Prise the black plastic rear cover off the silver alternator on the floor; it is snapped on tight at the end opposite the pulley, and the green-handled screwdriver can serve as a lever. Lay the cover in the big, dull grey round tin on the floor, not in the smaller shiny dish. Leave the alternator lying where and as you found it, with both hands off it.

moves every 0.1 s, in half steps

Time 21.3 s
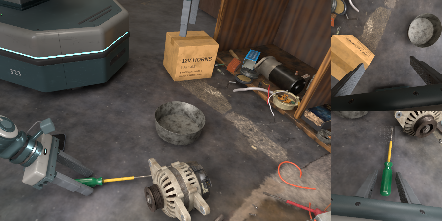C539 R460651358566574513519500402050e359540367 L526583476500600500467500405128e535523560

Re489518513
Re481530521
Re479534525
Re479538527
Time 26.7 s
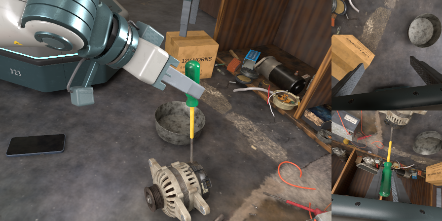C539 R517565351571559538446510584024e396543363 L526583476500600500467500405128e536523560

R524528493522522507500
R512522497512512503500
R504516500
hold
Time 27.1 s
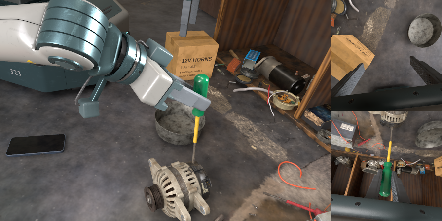C539 R521569350573557537455500589024e398546364 L526583476500600500467500405128e536523560

hold
hold
hold
R500500500
R502504498
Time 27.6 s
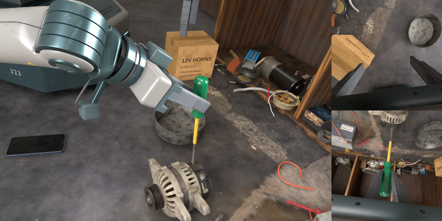C539 R521570350573557537455500589024e397546364 L526583476500600500467500405128e536523560

R502506498
R500508498
R500508500
R498508500
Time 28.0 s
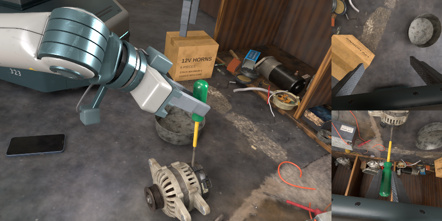C539 R521572349573557537455500589024e398547365 L526583476500600500467500405128e536523560

R500508500
R500508500
R500508502
R498508502
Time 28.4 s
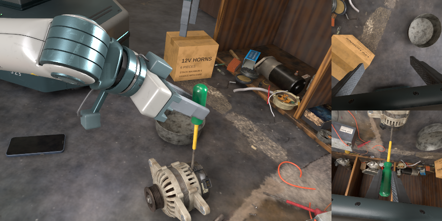C539 R521574349573557537455500589024e398548365 L526583476500600500467500405128e536523560

R498508502
R500506500
R500508500
R500508500
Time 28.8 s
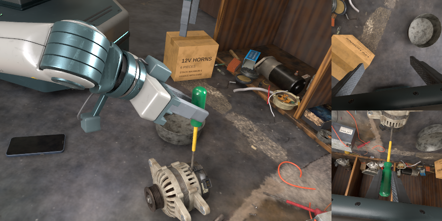C539 R521576349573557537455500589024e398548366 L526583476500600500467500405128e536523560

R500496500
R500496502
hold
hold
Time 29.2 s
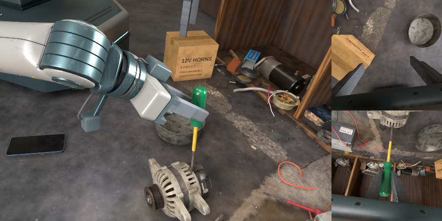C539 R521576349573557537455500589024e398548366 L526583476500600500467500405128e535523560

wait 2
R502498502
R504498504
R506498504
R508500506
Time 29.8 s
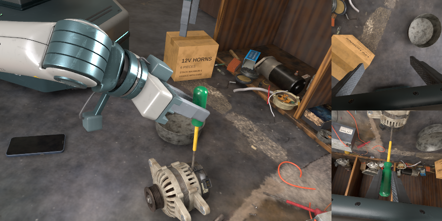C539 R522576350573557537455500589024e398548366 L526583476500600500467500405128e536523560

R506504504
R506508504
R510506506496500506500
R523508513493500512500
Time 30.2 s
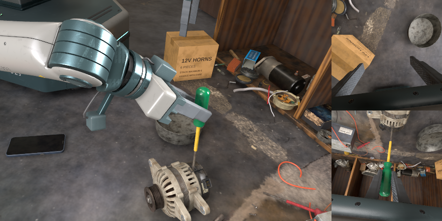C539 R523576350572559537455500589024e400548366 L526583476500600500467500405128e536523560

R535508520489500519500
R543508524487500525500
R547510526485500527500
R547512526485500527500
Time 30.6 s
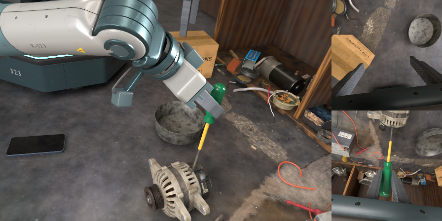C539 R530576354562572532455500589024e410544365 L526583477500600500467500405128e535523560

R543514524487500525500
R537514522489500523500
R525500515491500514500
R512494507
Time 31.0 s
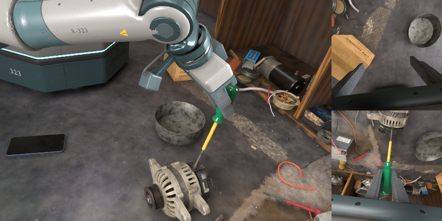C539 R536579357553581527455500589024e422542367 L526583476500600500467500406128e536523560

hold
hold
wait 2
R500496500
R500494500
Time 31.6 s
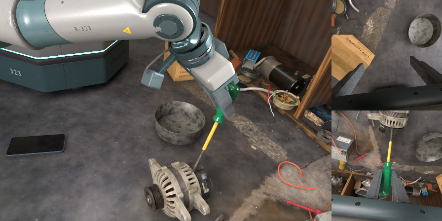C539 R536579357552581526455500589024e422541367 L526583477500600500467500405128e536523560

R500490500
R502480502
R504470504
R500458504496496498500
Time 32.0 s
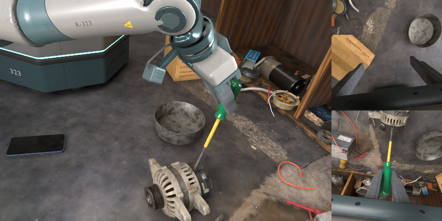C539 R537576358553581526455500589024e423540367 L526583476500600500467500405128e536523560

R492452506492490496500
R476450505484478495500
R460452506474464491500
R444458505463452488500
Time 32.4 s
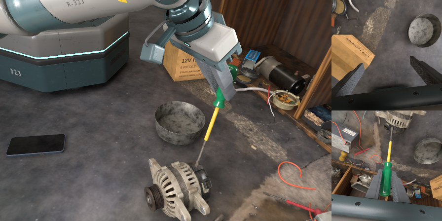C539 R533568358552582524443512581024e421537365 L526583476500600500467500405128e536523560

R430466503457444486500
R424474504453438484500
R420480504453436484500
R420484504451434484500
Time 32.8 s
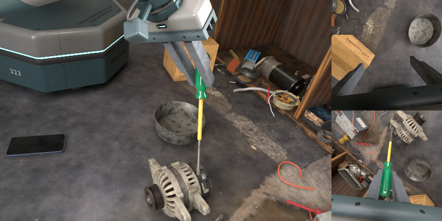C539 R520564359552583520421537549024e407534361 L526583476500600500467500405128e536523560

R418486504451436484500
R420492504451436484500
R420498504451436484500e399454487
R420506504451434484500
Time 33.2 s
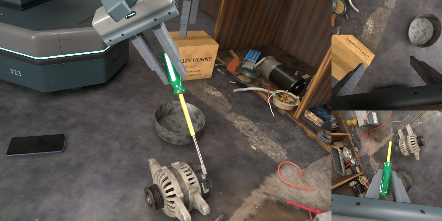C539 R506563359554583515416554503024e390528358 L526583476500600500467500405128e536523560

R420516504451434484500
R420528504451436484500
R422538506451436484500
R422550506451436484500
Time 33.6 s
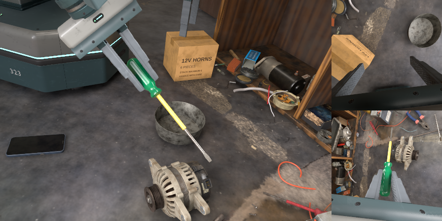C539 R493569359557582512429555456024e372515357 L526583476500600500467500405128e536523560

R422564506451436484500
R422578504453438484500
R422590504453438484500
R426604503455440484500
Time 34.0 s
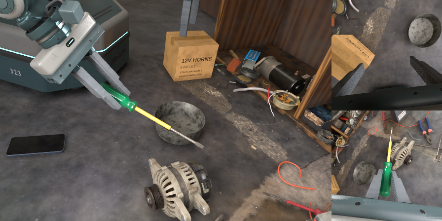C539 R480583360560579511458543420024e363494358 L526583477500600500467500405128e535523560

R430614503455444486500
R436620503459448486500
R440624505461452488500
R450612502467460490500
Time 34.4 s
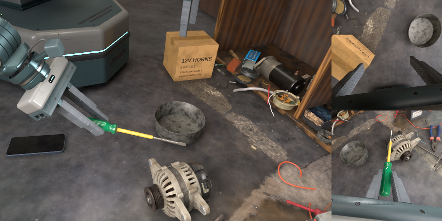C539 R469604361563577512488525404024e362495358 L526583476500600500467500405128e535523560

R462590502476472493500
R472564499482480495500
R478552501486484497500
R480548501488484497500
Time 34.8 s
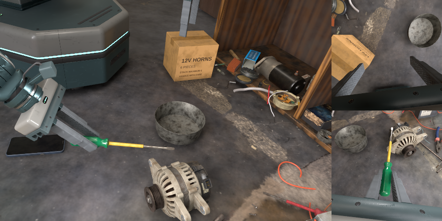C539 R464616361564576511501514401024e362503358 L526583476500600500467500405128e535523560

R480552503490484496500
R480558501488484497500
R478566501486484495500
R478570501486484495500e492568510
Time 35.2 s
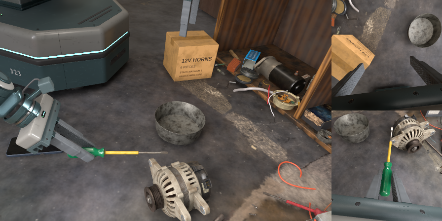C539 R461627362565575512510507401024e362511359 L526583476500600500467500405128e535523560

R476582501486484495500
R480594501488484495500
R484594501e480608533
R490584500494494498500
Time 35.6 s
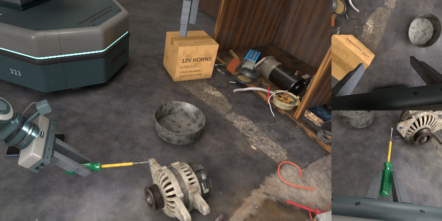C539 R458643362566574514519501402024e359527363 L526583476500600500467500405128e536523560

R494562500
R498542500
R500524500
R500512500
